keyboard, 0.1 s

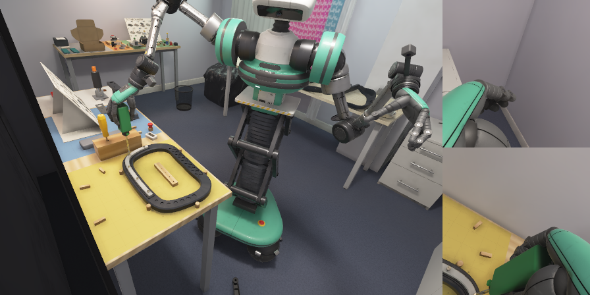R -336 443 794, -2 100 0, -85 -1 -52, 37, tips 9 28 126, 22 78 127, 5 81 128, -13 84 122, -28 86 109. L 453 259 511, -72 59 -37, -46 0 89, 96, tips 15 12 123, 21 -106 124, 4 -106 125, -13 -107 122, -28 -104 102. Base. Camera 656, 5 56 82, 100 -8 0

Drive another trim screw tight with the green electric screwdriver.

R> f2 x14
